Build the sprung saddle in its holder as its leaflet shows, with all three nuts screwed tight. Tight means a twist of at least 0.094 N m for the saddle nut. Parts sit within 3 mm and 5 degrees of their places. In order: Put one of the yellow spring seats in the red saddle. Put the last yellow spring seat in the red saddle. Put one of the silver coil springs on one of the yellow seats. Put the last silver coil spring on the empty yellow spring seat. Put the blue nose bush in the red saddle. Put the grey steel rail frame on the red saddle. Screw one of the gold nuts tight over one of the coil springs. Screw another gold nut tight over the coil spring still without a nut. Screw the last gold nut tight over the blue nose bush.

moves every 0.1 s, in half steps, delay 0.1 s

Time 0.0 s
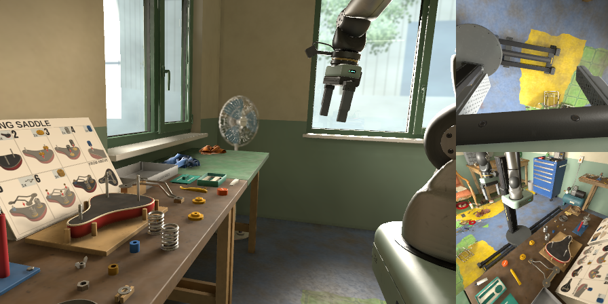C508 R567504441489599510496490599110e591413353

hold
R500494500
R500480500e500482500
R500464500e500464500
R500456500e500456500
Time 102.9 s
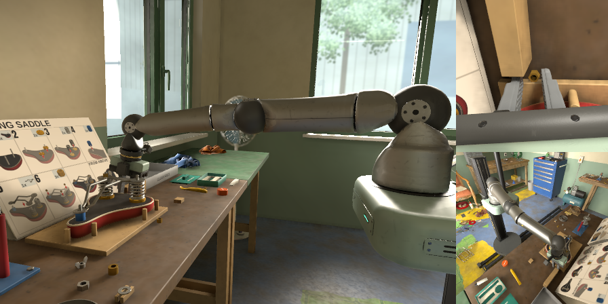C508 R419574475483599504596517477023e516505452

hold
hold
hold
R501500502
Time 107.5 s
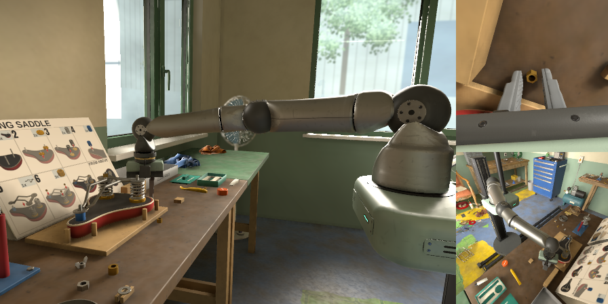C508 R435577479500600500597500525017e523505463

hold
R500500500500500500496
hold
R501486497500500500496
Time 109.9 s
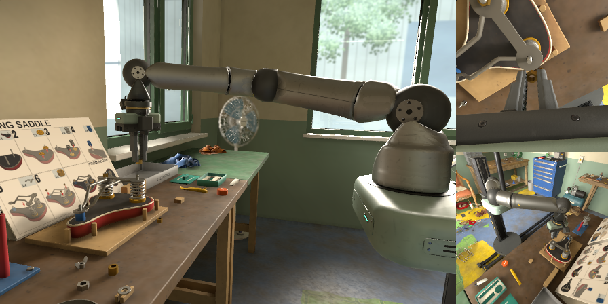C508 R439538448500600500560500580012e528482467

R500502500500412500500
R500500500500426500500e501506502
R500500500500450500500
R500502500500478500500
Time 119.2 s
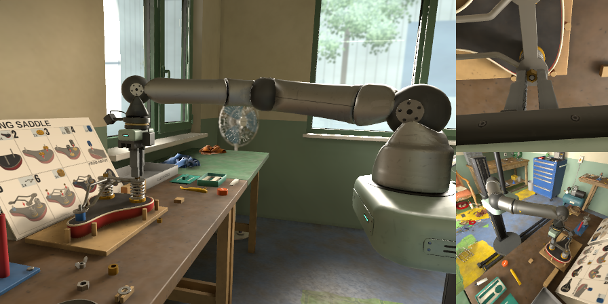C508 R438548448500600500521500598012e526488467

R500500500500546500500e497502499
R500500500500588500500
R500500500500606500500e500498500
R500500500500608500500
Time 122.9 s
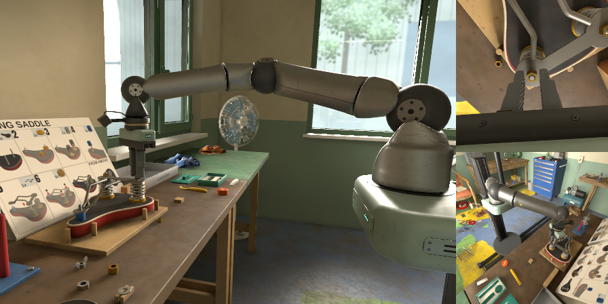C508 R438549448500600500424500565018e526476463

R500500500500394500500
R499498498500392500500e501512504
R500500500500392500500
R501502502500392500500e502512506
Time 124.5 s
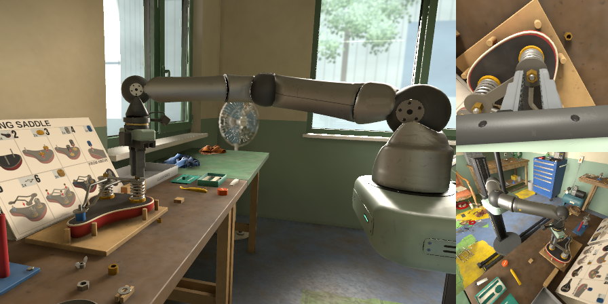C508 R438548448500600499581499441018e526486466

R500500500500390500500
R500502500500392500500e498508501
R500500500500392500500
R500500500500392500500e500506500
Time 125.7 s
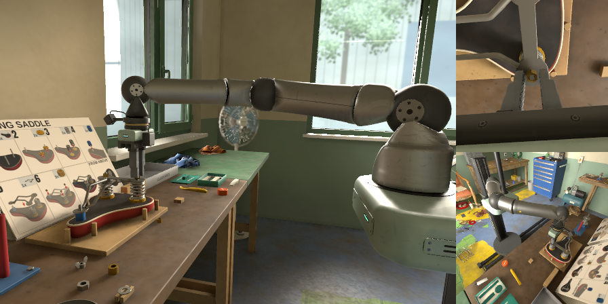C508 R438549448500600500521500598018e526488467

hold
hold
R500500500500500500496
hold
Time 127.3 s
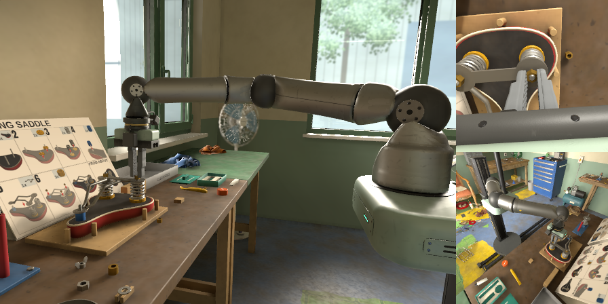C508 R438549448500600500595500468012e526486467

R500500500500610500500e499496498
R500500500500610500500
R500500500500608500500
R500500500500608500500e502492499
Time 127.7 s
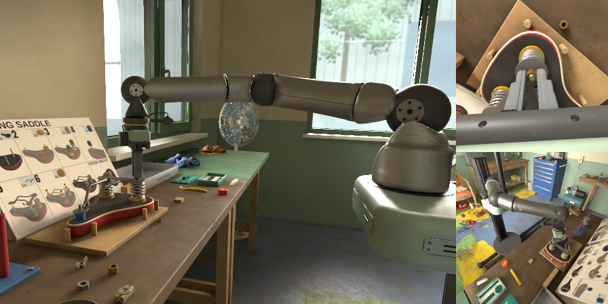C508 R438549448500600500540500408012e526485466

R500500500500610500500
R500500500498610501500e500494500
R500500500500610500500
R500500500500608500500e501490497
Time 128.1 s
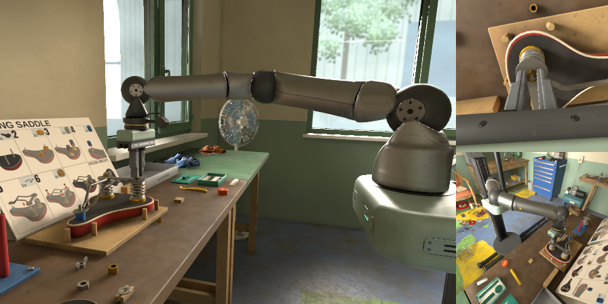C508 R438549448500600500459500409012e526483466

R500500500500608500500
R500500500500608500500e501492497
R500500500500610500500
R500500500500610500500
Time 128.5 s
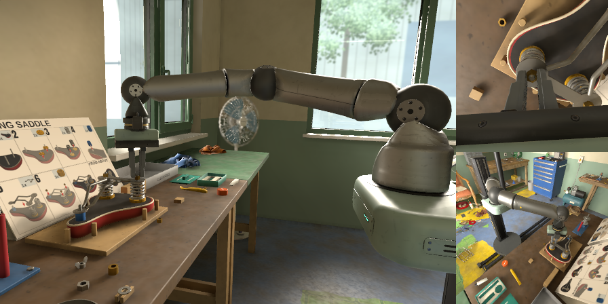C508 R438549448500600500405500469012e526481465

R500500500500604500500e501490497
R500500500500598500500
R500500500500590500500
R500500500500576500500e501492497
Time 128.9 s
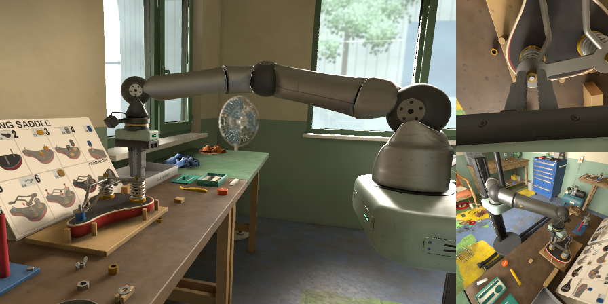C508 R438549448500600500410500544012e526478464

R500500500500544500500
R500500500500516500500
hold
hold
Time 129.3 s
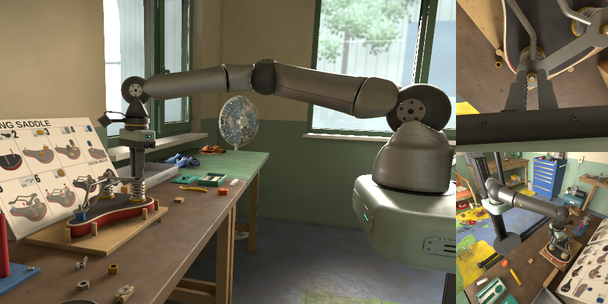C508 R438549448500600500426500567012e526477463

R500500500500498500514
R500500500500498500506
R500500500500500500500
hold
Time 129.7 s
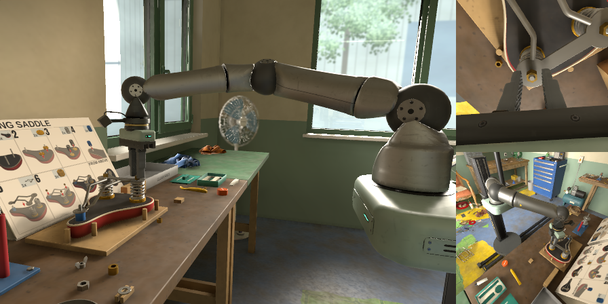C508 R438549448500600500426500567018e526477463

R500500500500492500500
R500500500500454500500
R500498500500414500500e502514506
R500498500500394500500
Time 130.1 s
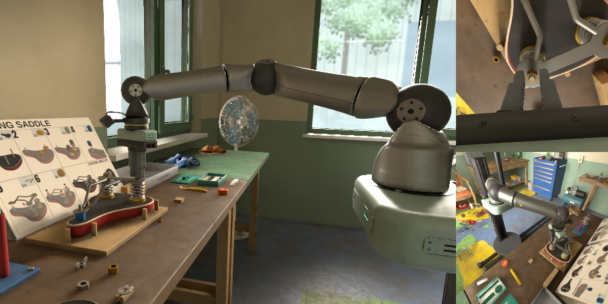C508 R438549448500600500412500548018e526477463

R500500500500390500500e502514506
R500500500500392500500
R500500500500392500500e501512504
R500500500500390500500
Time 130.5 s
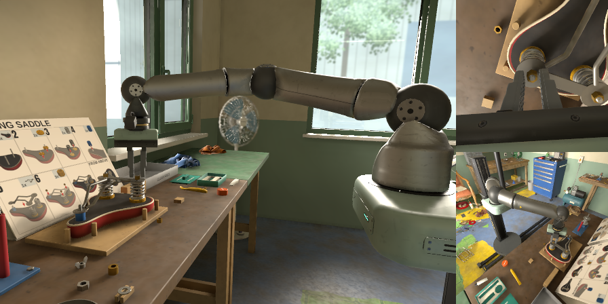C508 R438549448500600500405500468018e526480465

R500500500500390500500e501514504
R500500500500392500500
R500500500500390500500
R500500500500390500500e502510503
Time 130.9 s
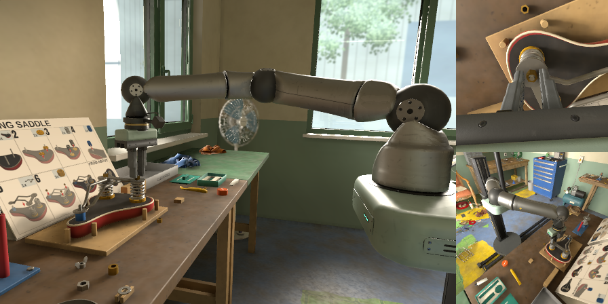C508 R438549448500600500460500408018e526482466

R500500500500392500500
R500500500500392500500e499512503
R500500500500390500500
R500502500500390500500e498510501
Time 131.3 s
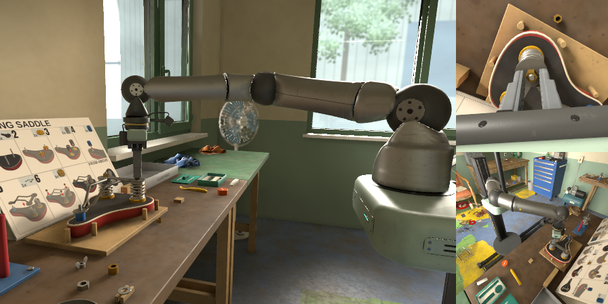C508 R438548448500600500541500409018e526484466

R500500500500390500500
R500500500500392500500e501510502
R500500500501392502500
R500500500500390500500e501508502
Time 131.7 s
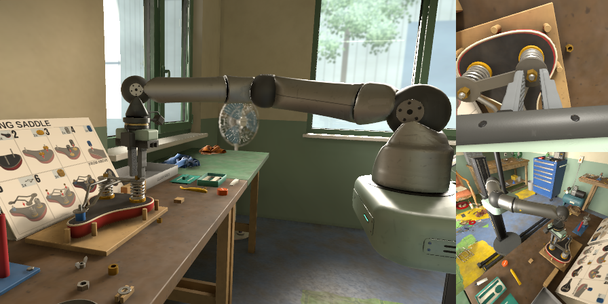C508 R438549448500600500595500469018e526486466

R500500500500390500500
R499502498500392500500e501510502
R500498500500392500500
R500500500500396500500e501506502
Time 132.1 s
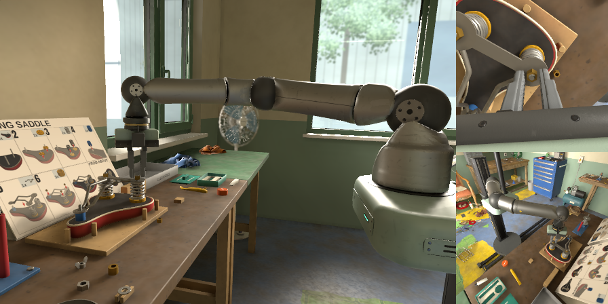C508 R438549448500600500587500549018e526488467

R500502500500400500500
R500502500500410500500e501508502
R500500500500424500500
R500502500500456500500
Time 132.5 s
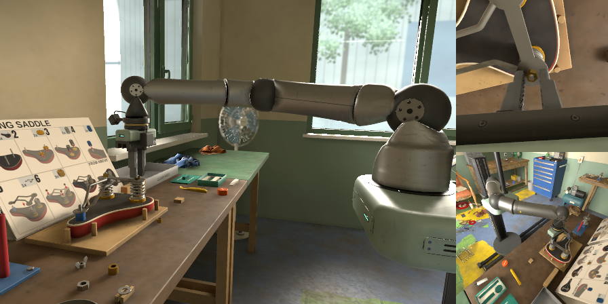C508 R438549448500600500534500594018e526489467

hold
R500500500498498501500
R500500500498500501493
R500500500500500500500
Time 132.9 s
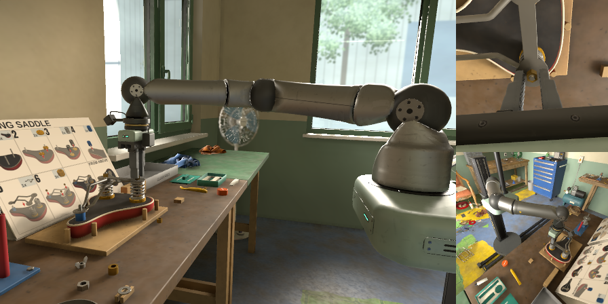C508 R438549448500600500521500598018e526489467

hold
R500500500500500500496
hold
R500500500500500500496
R500500500500508500500
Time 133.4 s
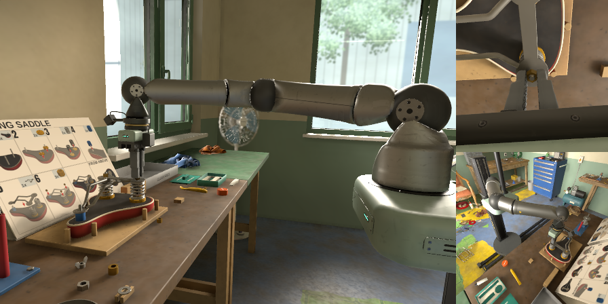C508 R438549448500600500521500598012e526489467

R500500500500546500500
R500500500500588500500e500498500
R500500500500606500500
R500500500500608500500e500498500
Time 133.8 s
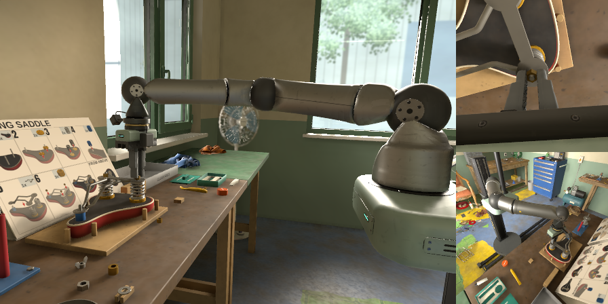C508 R438549448500600500553500585012e526489467

R500500500500610500500
R500500500500610500500e496496498
R500500500500608500500
R500500500500608500500e499494498
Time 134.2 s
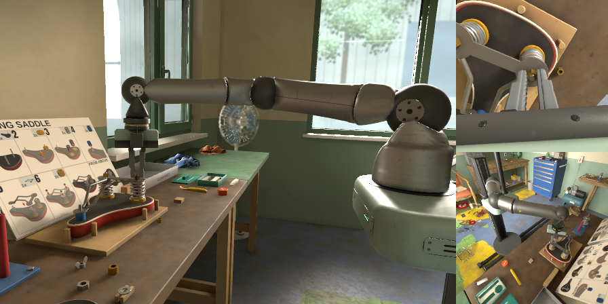C508 R438549448500600500598500518012e526487467

R500500500500610500500
R500500500499610498500e498496497
R500500500499610498500
R500500500500610500500e499494498
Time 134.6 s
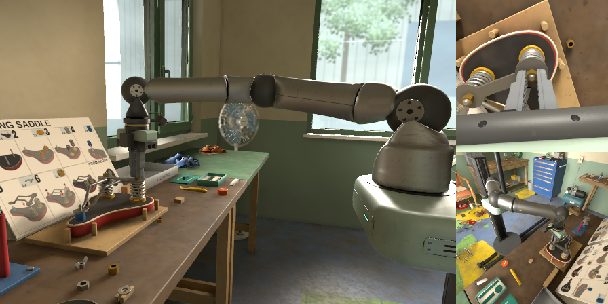C508 R438549448500600500580500440012e526486466

R500500500500608500500
R500500500500608500500e502492499
R500500500500610500500
R500500500500610500500e501490497
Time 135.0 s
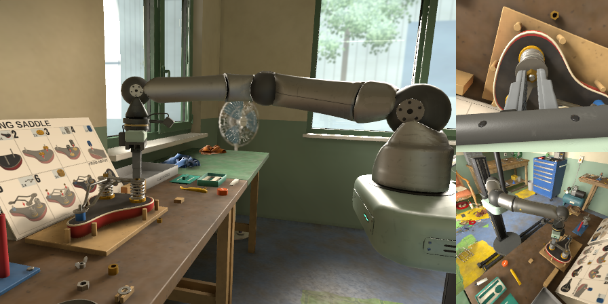C508 R438549448500600500510500400012e526484466

R500500500500608500500
R500500500500608500500e502494499
R500500500500610500500
R500500500500610500500e501492497
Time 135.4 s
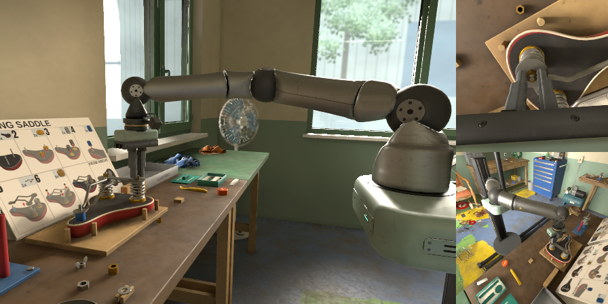C508 R438549448500600500433500425012e526482465

R500500500500608500500
R500500500500608500500
R500500500500606500500e501490497
R500500500500600500500
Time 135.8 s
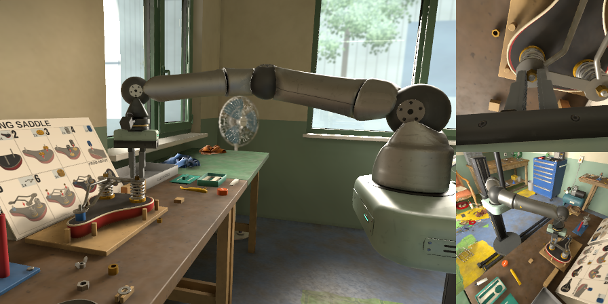C508 R438549448500600500400500499012e526479464

R500500500500590500500
R499500498500576500500e501496497
R499500498500544500500
hold
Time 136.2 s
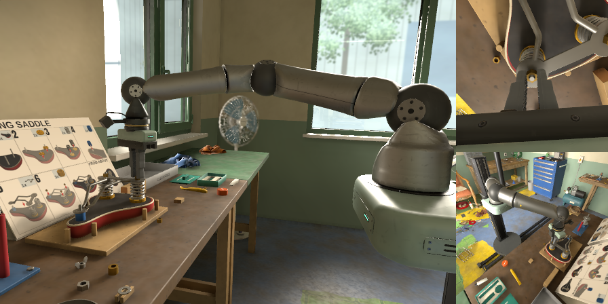C508 R438549448500600500422500562012e526478464

R500500500500502500500
hold
hold
R499500498500500500515
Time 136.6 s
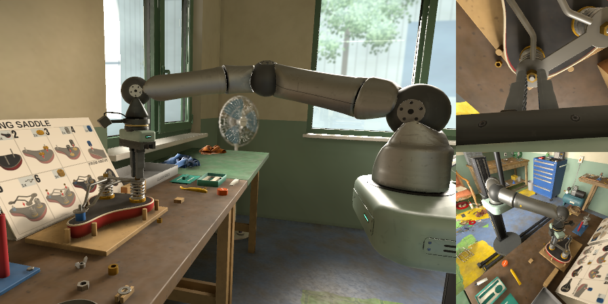C508 R438549448500600500426500567012e526478464

R499500498500500500506
R500500500500492500493
R501498502500454500500
R500498500500412500500
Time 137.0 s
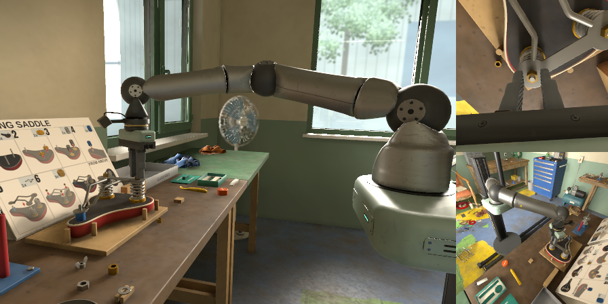C508 R438549448500600500421500562021e526478464

R500498500500394500500e502514506
R500500500500392500500
R501502502500392500500e502512506
R500500500500390500497
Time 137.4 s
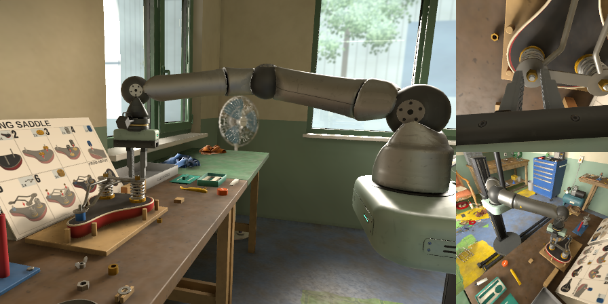C508 R438549448500600500401500488021e526480464

R500500500500390500500e501512504
R500500500500390500500
R501502502500392500500e502514506
R500500500500392500500
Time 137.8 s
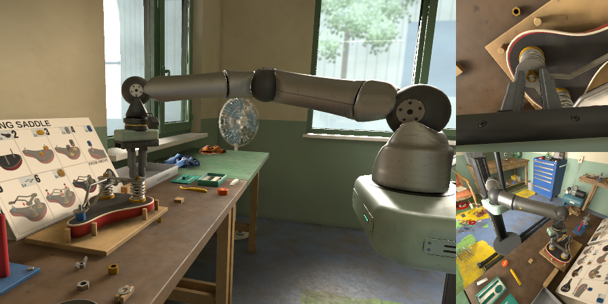C508 R438549448500600500442500418018e526482465

R500500500500390500500e499512503
R500498500500390500500
R500500500500390500500e498512501
R500500500502392499500
